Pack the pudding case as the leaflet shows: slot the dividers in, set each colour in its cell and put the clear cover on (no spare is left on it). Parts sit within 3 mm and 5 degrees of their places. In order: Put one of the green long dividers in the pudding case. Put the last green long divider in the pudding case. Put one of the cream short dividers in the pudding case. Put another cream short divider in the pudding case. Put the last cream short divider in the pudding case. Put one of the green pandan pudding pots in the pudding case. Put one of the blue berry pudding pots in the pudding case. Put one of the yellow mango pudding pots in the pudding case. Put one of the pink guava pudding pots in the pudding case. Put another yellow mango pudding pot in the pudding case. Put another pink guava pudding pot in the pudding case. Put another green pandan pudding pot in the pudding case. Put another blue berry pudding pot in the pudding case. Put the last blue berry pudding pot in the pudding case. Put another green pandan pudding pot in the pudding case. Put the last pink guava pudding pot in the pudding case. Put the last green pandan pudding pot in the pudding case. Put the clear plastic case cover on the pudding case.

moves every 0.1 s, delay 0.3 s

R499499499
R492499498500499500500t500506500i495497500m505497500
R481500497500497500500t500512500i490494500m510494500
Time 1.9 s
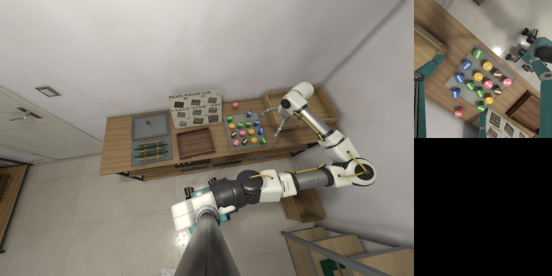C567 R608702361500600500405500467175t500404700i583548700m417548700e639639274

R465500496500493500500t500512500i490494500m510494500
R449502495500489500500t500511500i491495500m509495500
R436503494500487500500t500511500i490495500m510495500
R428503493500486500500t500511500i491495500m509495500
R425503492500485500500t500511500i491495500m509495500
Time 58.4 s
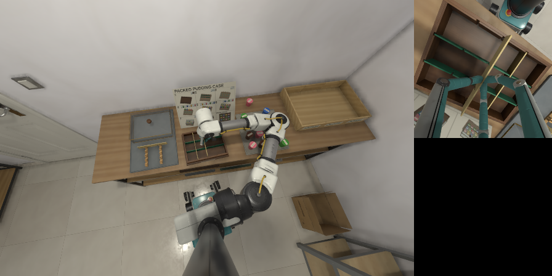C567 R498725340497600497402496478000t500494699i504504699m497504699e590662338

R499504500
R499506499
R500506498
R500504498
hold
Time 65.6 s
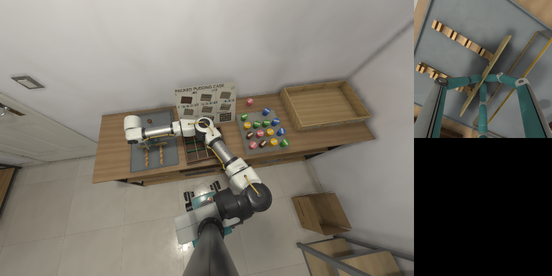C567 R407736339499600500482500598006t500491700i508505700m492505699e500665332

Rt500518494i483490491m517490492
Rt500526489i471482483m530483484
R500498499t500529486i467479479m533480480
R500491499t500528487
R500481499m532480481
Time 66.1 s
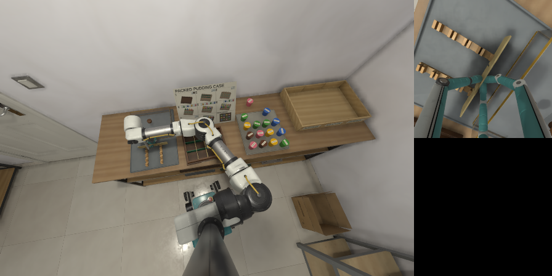C567 R407736339499600500482500598000t500493699i504504699m495504699e500665332

R500467499
R501458499
R503458498
R506465499500500499500e502480502
R506478499
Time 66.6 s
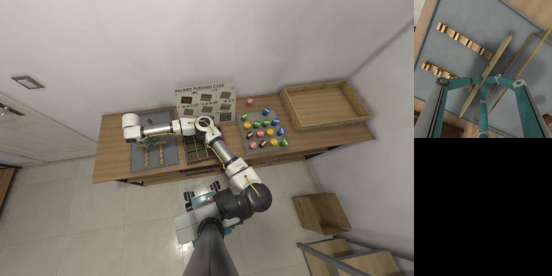C567 R408730339499600500482500598000t500494698i503504699m496504698e500663333

hold
hold
hold
hold
R509495499500497500500
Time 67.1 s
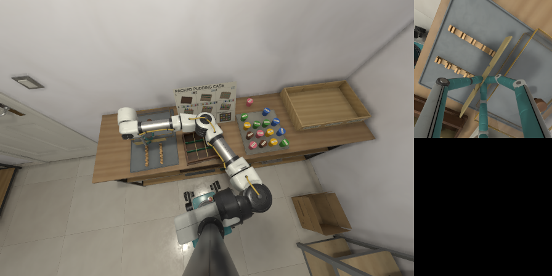C567 R409720339500600500482500598000t500494698i503504699m496504698e501657334

R519493499499494500500
R534492501498488501500
R545495501498482501500
R552497502498478501500
R556499502498475501500e555505521
R557499502498474501500
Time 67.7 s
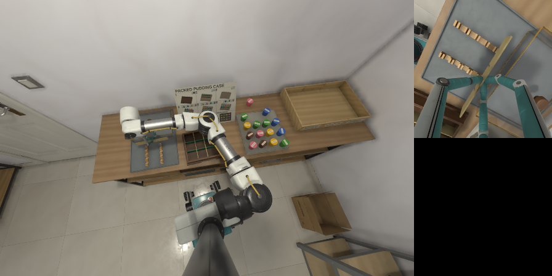C567 R414718339500600499476501597000t500494698i503504699m496504698e506657337

R558499501498474501500
R557499501498474501500
R557499501498475501500
R557499501498475500500
R557499502499475500500
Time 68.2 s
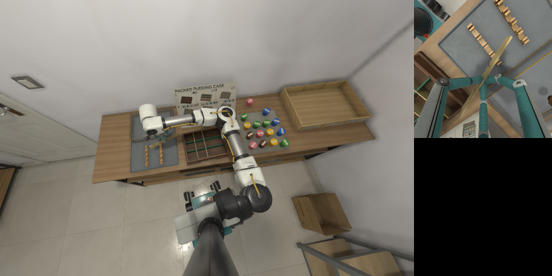C567 R436717340498600497446502584000t500494698i503504699m496504698e528658345

R557499501500474500500
R557499501500474501500
R557499501500474501500e557501495
R557499501500474501500e557500493
R556499501500474501500e557500490
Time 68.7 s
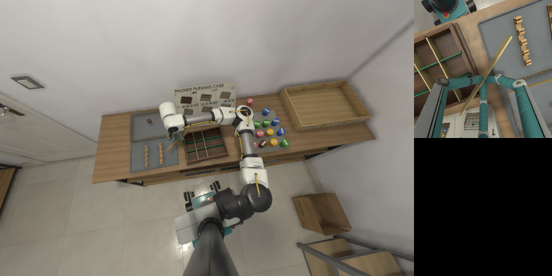C567 R459717341498600495420502560000t500494698i503504699m496504698e550661347

R556500501500475501500
R556499501500475501500
R557499501501475500500
R557498501501474500500
R557499501501474500500
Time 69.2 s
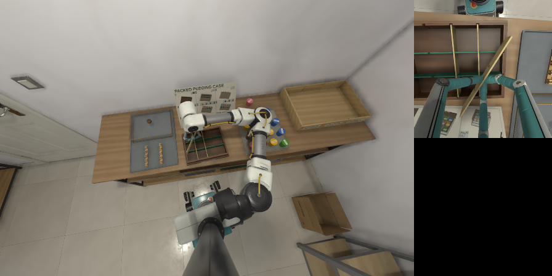C567 R481717342498600494404499527000t500494698i503504699m496504698e573662344

R555503501500475501500
R550507501500477501500
R537512500500483500500
R523516500500489500500
R510513499
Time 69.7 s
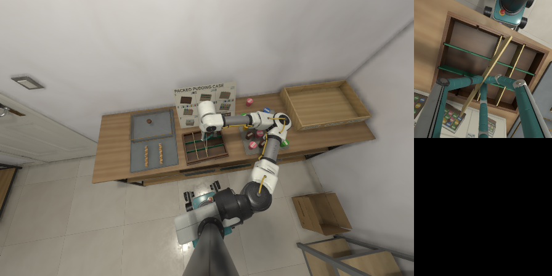C567 R504718343498600495400498492000t500494698i503504699m496504698e594662336

hold
hold
hold
hold
R499502499
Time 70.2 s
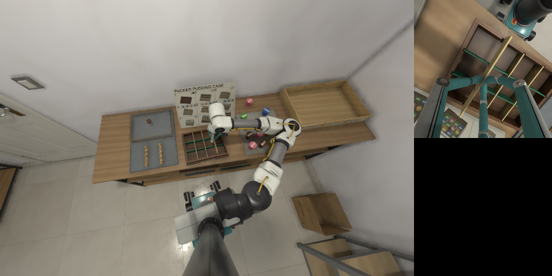C567 R514723343498600494403497477000t500494698i503504699m496504698e603664330

R499504498
R499506498
R499506498
R499505499
R499505499
R499503500
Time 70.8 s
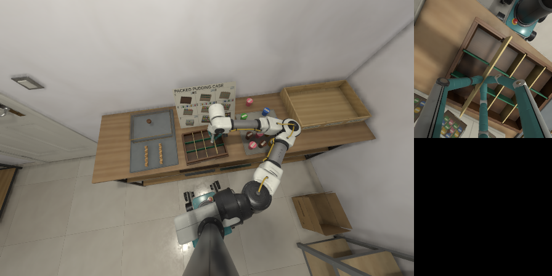C567 R514725343498600494403497477000t500494698i503504699m496504698e603665330

R499502500
R499504500
R499507499
R499508499
R499506499
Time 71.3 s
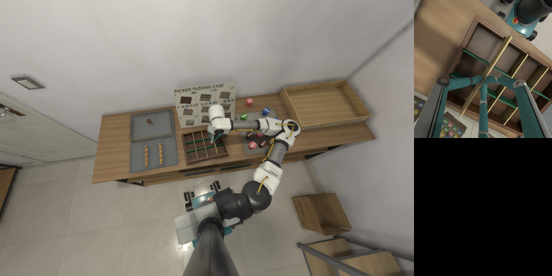C567 R514727344498600494403497477000t500494698i503504699m496504698e604666330

hold
hold
hold
R500503498502500500500e505498497
R500507497503500500500
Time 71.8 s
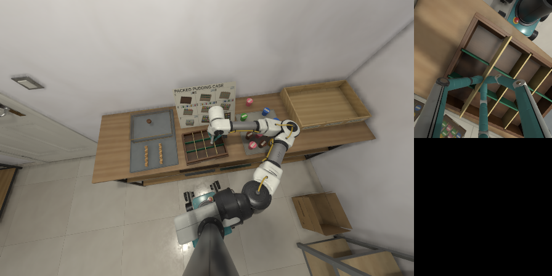C567 R513729344498600494403497477000t500494698i503504699m496504698e604667330

R500511497504500500500
R500512497504500501500
R500512497
R500509497
R499505498501500500500
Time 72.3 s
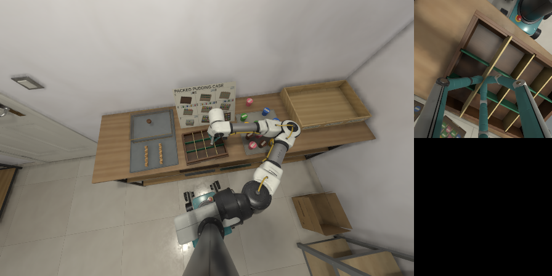C567 R514732343498600497403498476000t500494698i503504699m496504698e604667329

R499502498
hold
hold
hold
Rt500514495i483489492m517489492
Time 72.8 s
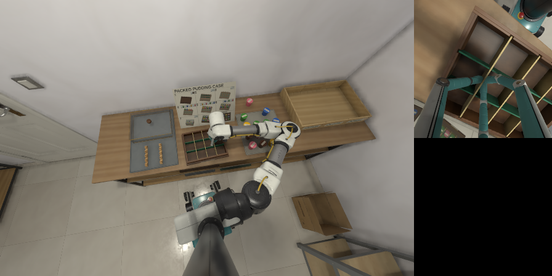C567 R514735343498600499403497477000t500494698i503504699m496504698e605669328

R499498499t500500501i500500501m500500501
R499497499t500499500i501500500m499500500
R499495499t500499499i501500499m499500499
R499487499501500498500t500499499i501500499m499500499
R501476499t500498500i502501500m498501500
R510465502501500498500t500492500i509504500m494503500
R520462505i510504500m493503500
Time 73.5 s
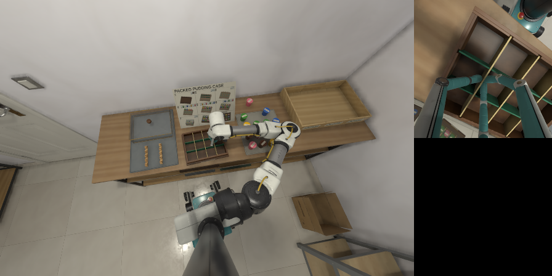C567 R514735343498600499403497476003t500491699i505505699m494505699e605669328

R527469507t500496500i506502500m495502500
R526481506m497501501
R518491504
R509496502i500499500
hold
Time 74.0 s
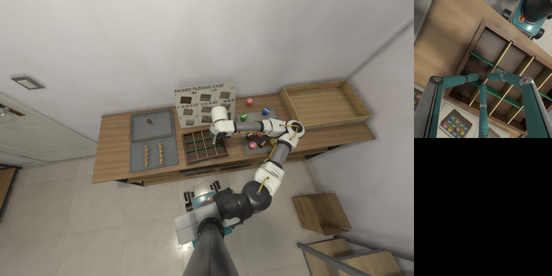C567 R519723345499600500403499476020t500483699i514509699m487508699e608663327

hold
hold
R509499503500502499500t500496500i503502500m497501500
R521498508500505499500t500490500i508505500m492504500
R537498516500509500500t500486500i512507500m488507500
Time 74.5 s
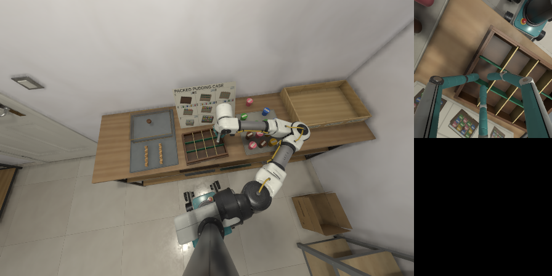C567 R523721346500600500403499476021t500484699i514508699m485509699e611662324

R550498522501513500500t500485500i514508500m487508500
R560498526501515500500m491505500
R565498528501516500500
R566497529500516500500
R567498529500517500500
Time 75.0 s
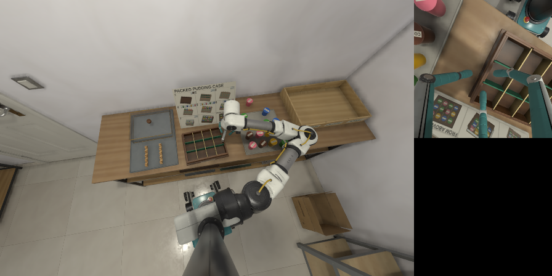C567 R535721352500600500401500486054t500466699i529517699m471517700e618661319

R566497529500517499500
R567497529501517499500
R567497529501516499500
R567498529501516499500
R564500528500516499500
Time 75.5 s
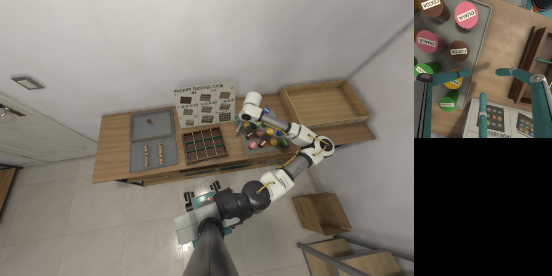C567 R561721364499600500400499510060t500464699i532518699m469518700e629658304

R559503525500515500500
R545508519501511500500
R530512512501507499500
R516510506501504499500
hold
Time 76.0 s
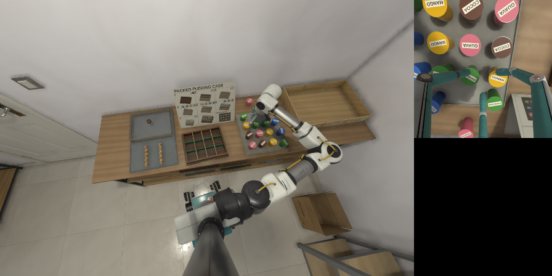C567 R587721376499600499405500531060t500464699i532518699m469518700e633656297

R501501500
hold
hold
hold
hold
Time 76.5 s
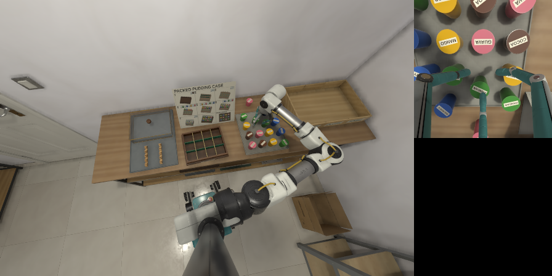C567 R593725378500600500407500536060t500464699i532518699m469518700e634656295

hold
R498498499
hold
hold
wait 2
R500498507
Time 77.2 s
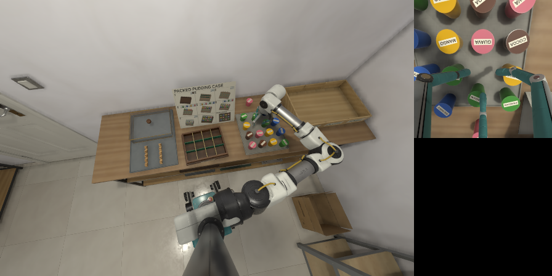C567 R593725378500600500407500536060t500464699i532518699m469518700e634656296

R501497518e492503515
R502497531e486505524
R503497538e482504530
R503497536
R502497528
R501497517
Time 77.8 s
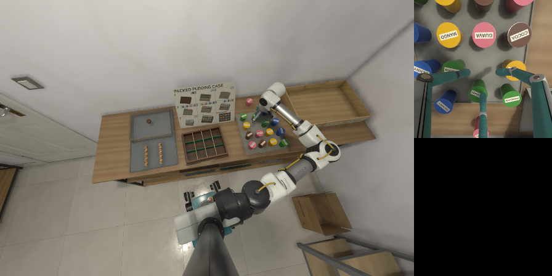C567 R593724383500600500407500536060t500464699i532518699m469518700e632657299

hold
hold
hold
hold
hold
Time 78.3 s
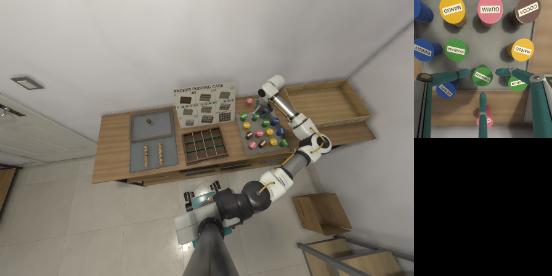C567 R594724394500600500407500536060t500464699i532518699m469518700e627658307

R499507499
R499516499
R499522499
R500521499
R500515499
hold
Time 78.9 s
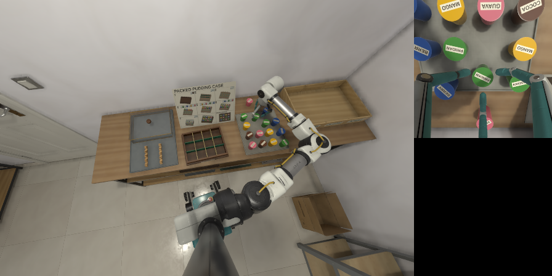C567 R594726394500600500407500536060t500464699i532518699m469518700e627659307

hold
R499499498
hold
hold
Rt500504500i496498500m504497500
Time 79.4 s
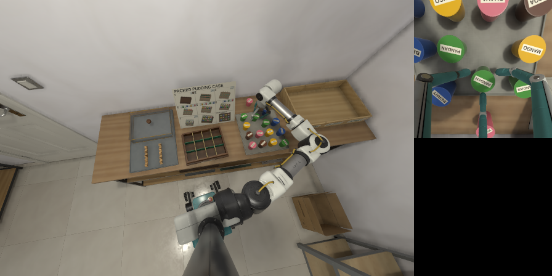C567 R594732394500600500407500536060t500464699i532518699m469518700e627660307

hold
Rt500504500i496498500m505498500
Rt500504500i496497500m504498500
Rt500499500i500499500m501500500
Rt500504500i494497499m506496499
Rt500508499i489494498m512493497
Rt500511498i486492497m515492496
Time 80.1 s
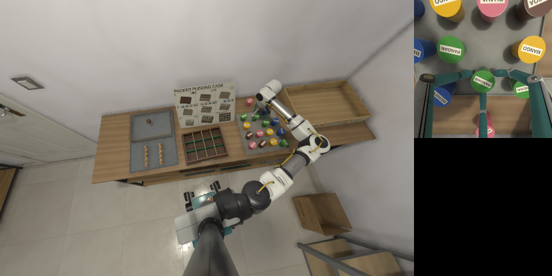C567 R594732394500600500407500536049t500469699i527516699m474515700e627660307

Rm513492496
Rt500508498i490494497m511494497
R499493499t500506498i492495497m509495497
R499484499500500499500t500505499i493496498m508496498
R498472498
R497461498t500507498i490495497m510494497
R495458497t500508498i489495497
